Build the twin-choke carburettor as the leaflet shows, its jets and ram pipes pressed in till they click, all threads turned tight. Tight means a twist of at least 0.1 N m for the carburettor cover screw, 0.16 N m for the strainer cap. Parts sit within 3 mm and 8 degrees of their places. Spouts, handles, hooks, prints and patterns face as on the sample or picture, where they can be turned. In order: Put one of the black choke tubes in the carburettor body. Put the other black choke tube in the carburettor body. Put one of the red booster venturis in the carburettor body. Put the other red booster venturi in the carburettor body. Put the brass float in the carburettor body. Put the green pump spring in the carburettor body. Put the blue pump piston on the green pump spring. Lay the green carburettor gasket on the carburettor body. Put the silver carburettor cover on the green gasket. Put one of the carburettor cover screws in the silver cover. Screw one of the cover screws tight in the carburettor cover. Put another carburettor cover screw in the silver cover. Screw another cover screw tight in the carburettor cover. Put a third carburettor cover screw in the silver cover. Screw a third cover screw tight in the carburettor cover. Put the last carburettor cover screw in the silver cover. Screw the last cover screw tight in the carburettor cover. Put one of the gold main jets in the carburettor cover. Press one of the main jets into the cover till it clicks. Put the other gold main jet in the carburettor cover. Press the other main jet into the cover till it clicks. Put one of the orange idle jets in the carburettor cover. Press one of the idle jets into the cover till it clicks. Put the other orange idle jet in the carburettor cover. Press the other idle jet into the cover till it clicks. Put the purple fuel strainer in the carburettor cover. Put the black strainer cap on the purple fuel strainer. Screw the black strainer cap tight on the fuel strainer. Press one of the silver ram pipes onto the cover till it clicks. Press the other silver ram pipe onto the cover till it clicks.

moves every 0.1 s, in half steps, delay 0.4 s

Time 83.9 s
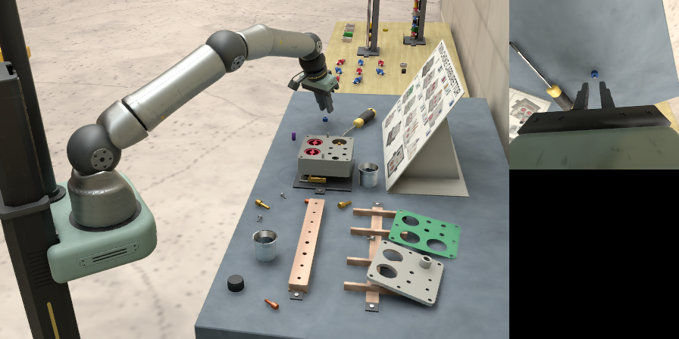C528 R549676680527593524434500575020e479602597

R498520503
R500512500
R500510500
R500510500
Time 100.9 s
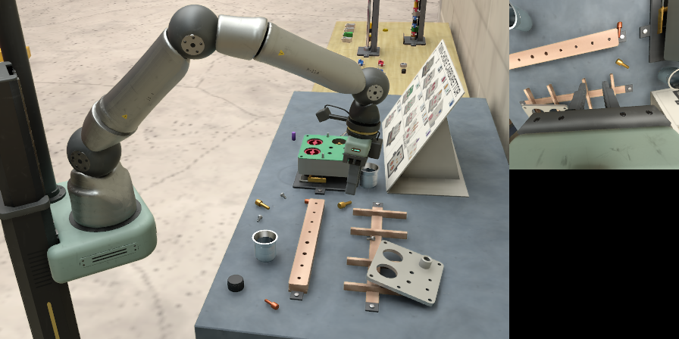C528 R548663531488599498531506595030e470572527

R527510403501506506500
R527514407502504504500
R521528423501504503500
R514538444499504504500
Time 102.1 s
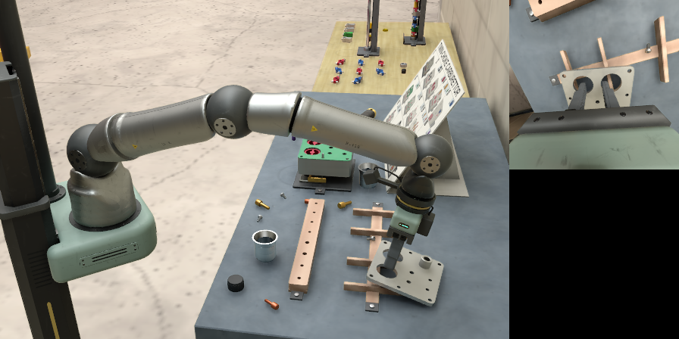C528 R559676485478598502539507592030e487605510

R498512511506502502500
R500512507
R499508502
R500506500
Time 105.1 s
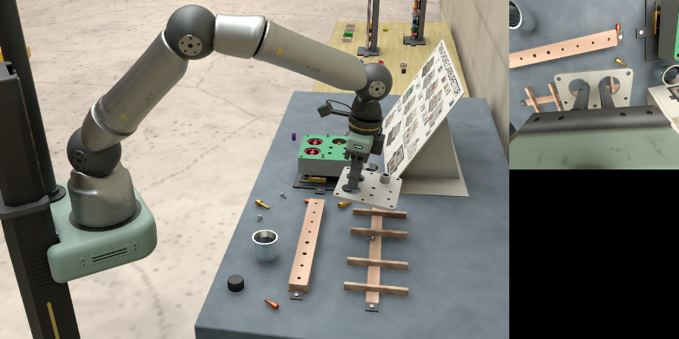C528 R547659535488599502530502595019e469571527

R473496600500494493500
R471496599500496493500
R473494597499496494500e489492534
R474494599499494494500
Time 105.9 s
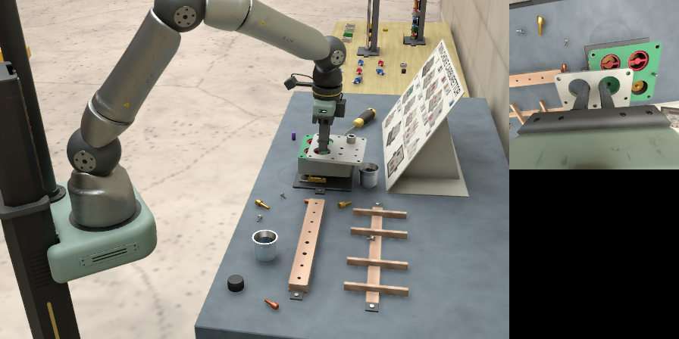C528 R535658580497600500523501597019e462563544

R498512506
R502502501
R500498500
hold
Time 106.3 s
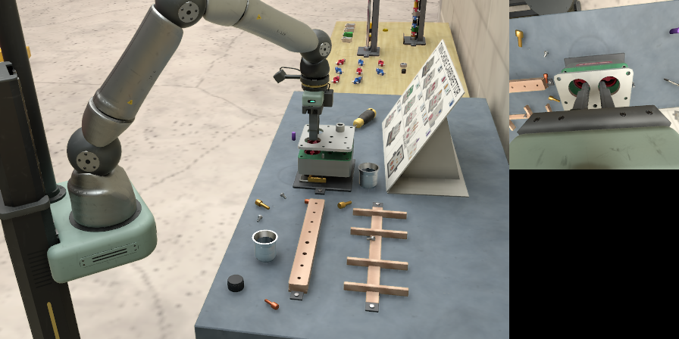C528 R531659595500600500520500598019e461562551

hold
R500500500
R500504500
R500508500
R500508500
R500510500
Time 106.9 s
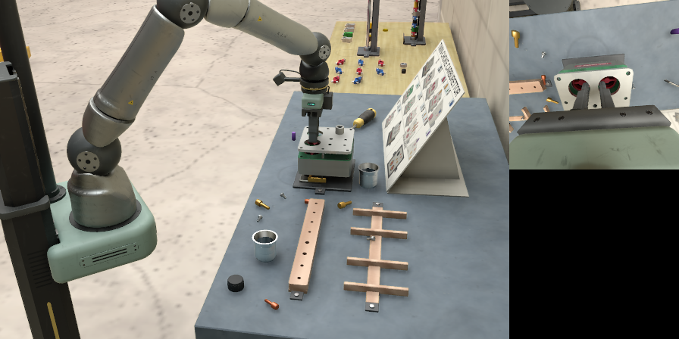C528 R531660595500600500520500598019e462563552

R500510500
R500510500
R500510500
hold
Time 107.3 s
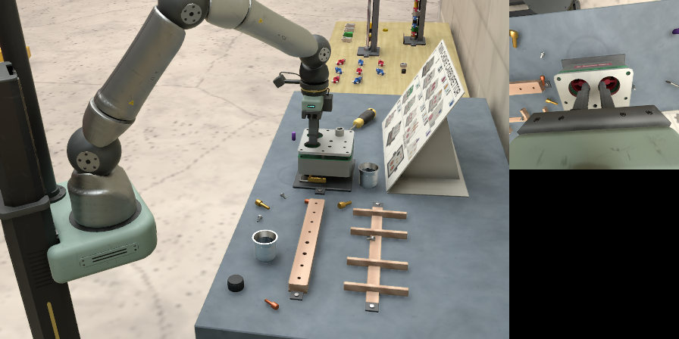C528 R531662595500600500520500598019e463563552

hold
R501502498500500500510
R501502498500500500508
hold
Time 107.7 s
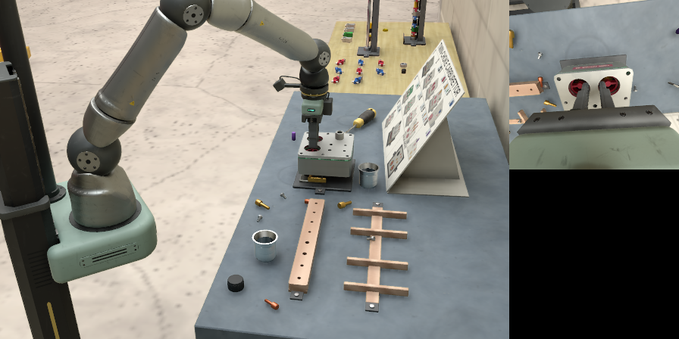C528 R531664595500600500520500598019e464564552

hold
hold
hold
R500486500
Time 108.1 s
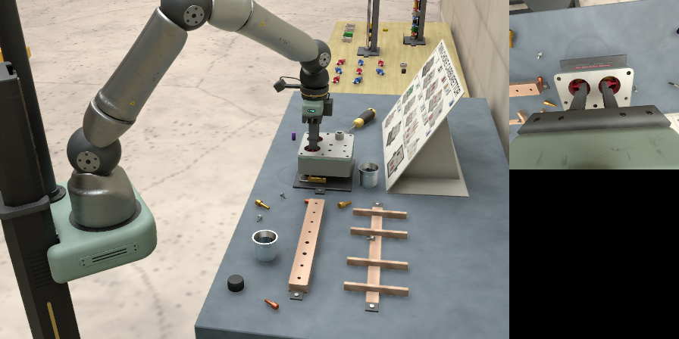C528 R532665595500600500520500598027e464564552

R500472500499498502500
R498456499493488503500
R498448496488478504496
R494452491486474507500
R491464484484472509500
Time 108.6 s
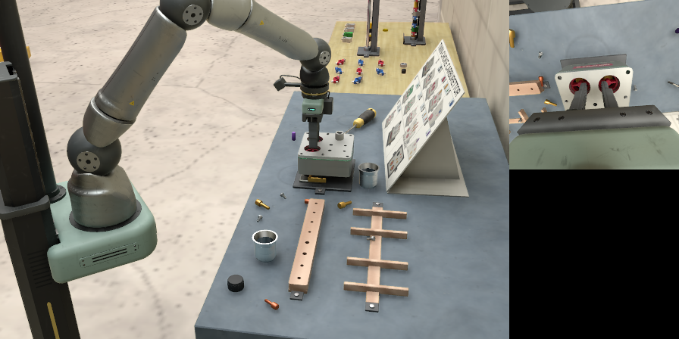C528 R532662595500600500520500598027e463564552

R485486473485470512500
R476502464485470512500e500498490
R473516455485470512500
R469520453487470513500
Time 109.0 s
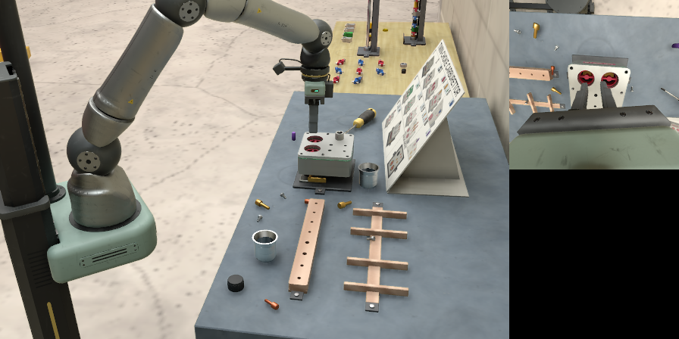C528 R531652593496600491504509599023e461562553

R469522453487470513500
R470522451485472514500
R469522453487472515500
R469522453487472515500
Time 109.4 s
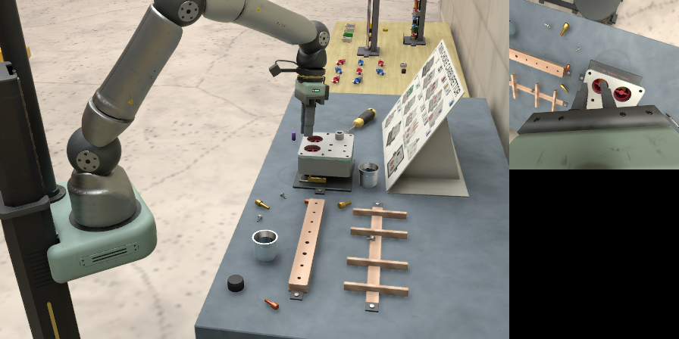C528 R525653585491597478479519596023e461562552

R469520453489472517500
R469520453488472518500
R469522453488474518500
R469522453488474521500
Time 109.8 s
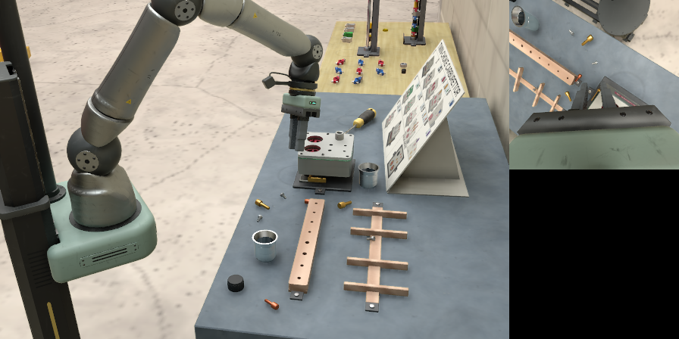C528 R518658574487593467456525586023e460561550

R470520451488474521500
R469520453488474521500e507506486
R468520454490476522500
R471522454490476522500
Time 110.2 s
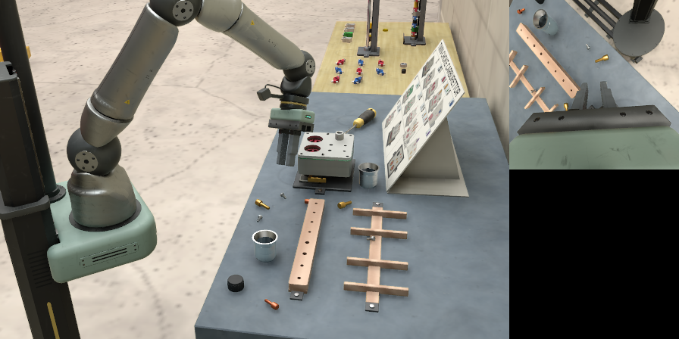C528 R511663564482588455436524573023e459561549

R471520454491476523500
R469520453490478525500
R471520454490478525500
R472520459491480523500
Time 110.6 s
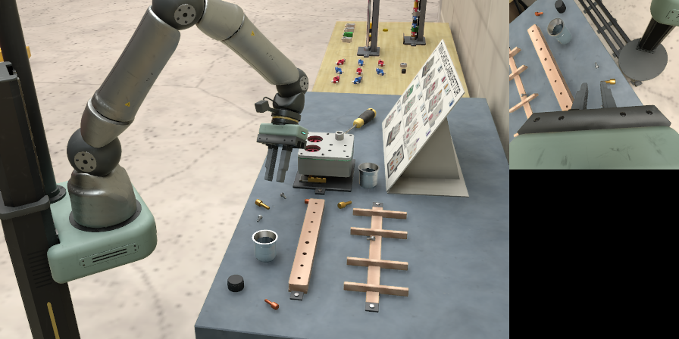C528 R504668553478580445419517557023e461562546

R482522473494488515500
R493524488
R498516499
hold
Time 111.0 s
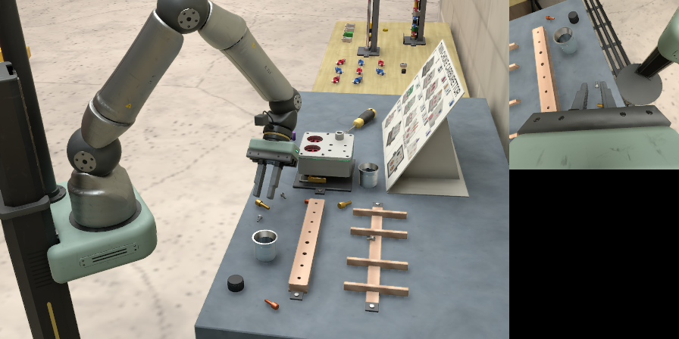C528 R498672543474572435409504541023e463563545

R500500500500498500500
hold
R500502500500500500500
R502512501500502500500
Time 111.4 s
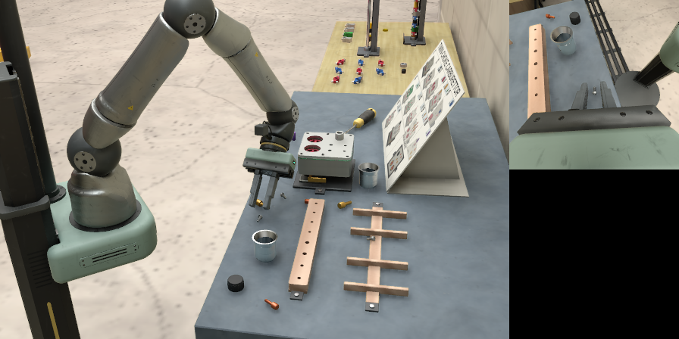C528 R496676541473569433407500538023e466566544

R502522501
R500522500500502500500
R500518500
R500516500
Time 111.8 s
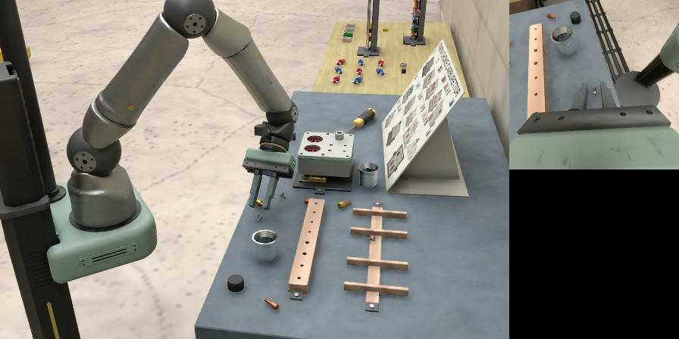C528 R496677541473569433407500537023e466566544

R500514500
R500508500
hold
hold
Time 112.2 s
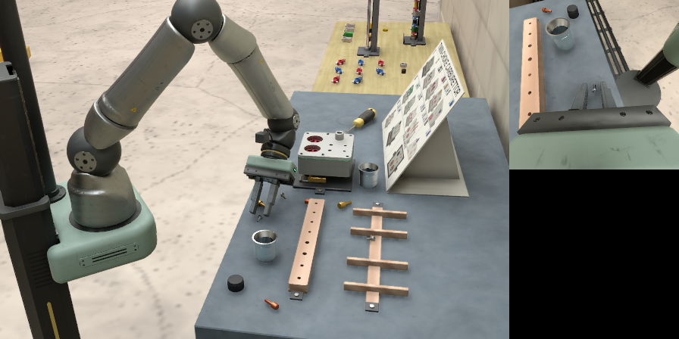C528 R496681541473569433408500538023e469569545

R500500500500500500477
hold
hold
hold
hold
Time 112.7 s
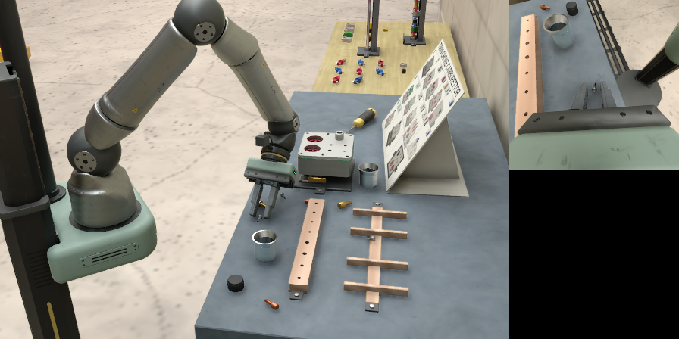C528 R496683541473569433408500538023e471570545

hold
R502488501501500498500
R504476505505500496500
R510476517516502491500
R519480530525504485500e463470480
R522482535528504480500e459470479
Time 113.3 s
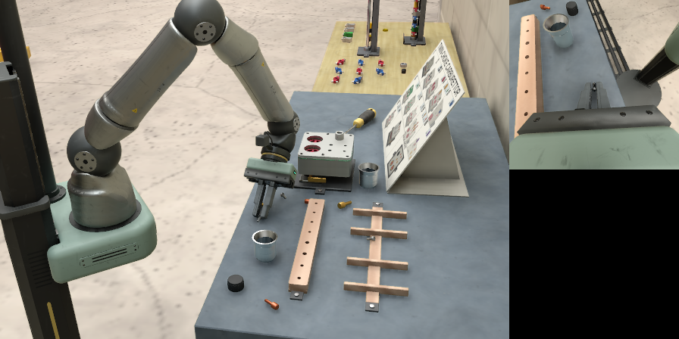C528 R496683541473569433408500538009e471570545

R522484535530504481500
R522484535530504481500
R522482535530504481500
R521482533530504481500
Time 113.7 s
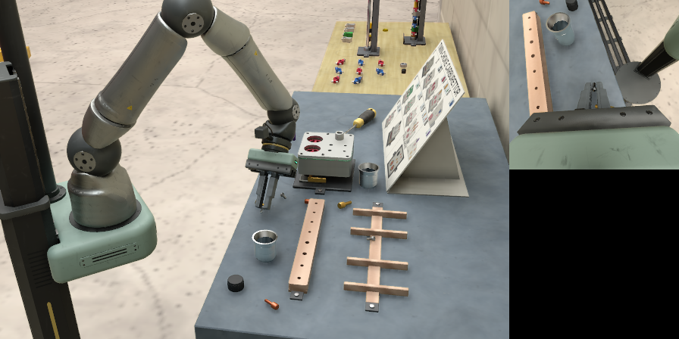C528 R498678545477578442408503540009e464564543

R522482535531504483500
R522480535531504483500
R522480535530506484500
R521480536530506484500
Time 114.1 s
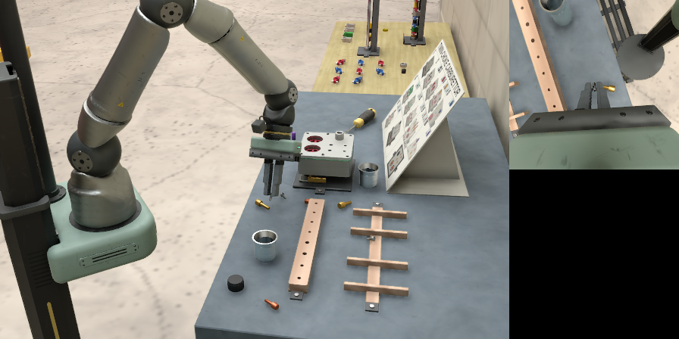C528 R503674552488591461410507544009e455559540

R524480536531504483500
R521478536530504484500
R524478536530504484500
R524478536532504485500
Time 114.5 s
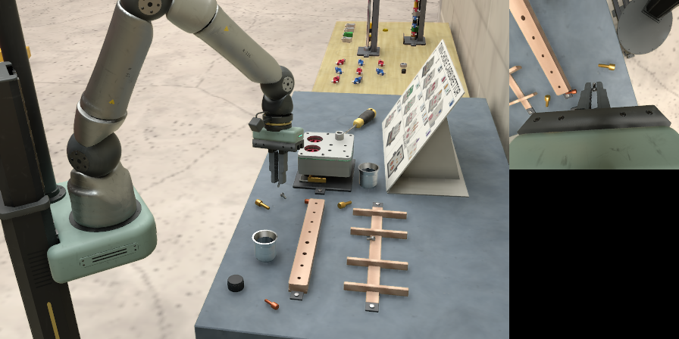C528 R508670560500599483413508549009e447554537

R522476535532506485500
R522476535532506485500e489500466
R522476535532504485500
R522476535533504486500
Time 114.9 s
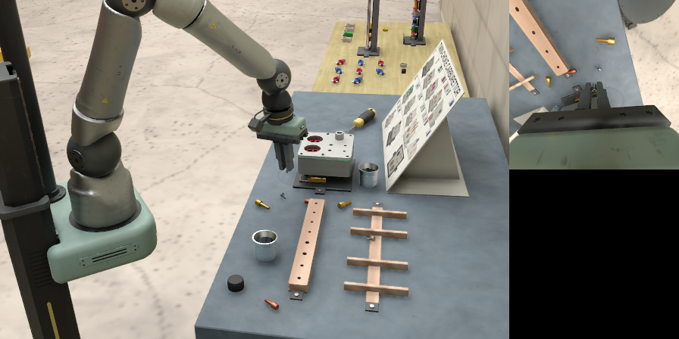C528 R514665568513599505416508553009e441552535

R521480533531504487500
R514496522520502492500
R505512511511500495500
R501512506
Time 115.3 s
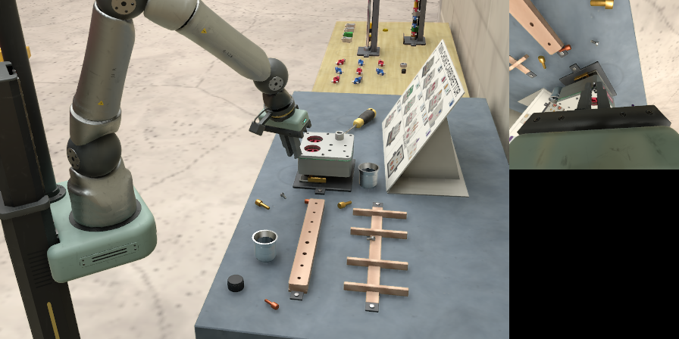C528 R519660575524593528419504558009e438552528

hold
R500500500
hold
hold
